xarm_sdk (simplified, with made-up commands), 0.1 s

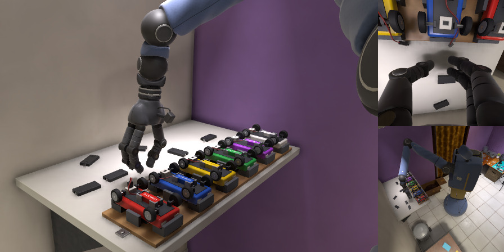R 448 -709 860, 9 9 -99, 65 75 13, 30, tips 0 -27 177, 15 25 178, -15 26 178. Base. Camera 356 109 1231, -4 -95 -31, -100 3 3
arm.set_servo_cartesian([448.4, -708.9, 859.7, 172.5, 0.6, 138.9])
arm.set_gripper_position(168)
arm.move_thumb(0.0, -27.2, 176.8)
arm.move_index(15.2, 25.0, 178.2)
arm.move_middle(-15.2, 25.7, 178.1)
base.move(0.0, 0.0, 0.0)

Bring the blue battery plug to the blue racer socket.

arm.set_servo_cartesian([447.5, -726.5, 864.7, 178.5, -0.5, 138.9])
arm.set_gripper_position(169)
arm.move_thumb(0.0, -26.8, 177.0)
arm.move_index(15.2, 26.2, 178.4)
arm.move_middle(-15.2, 25.3, 178.4)
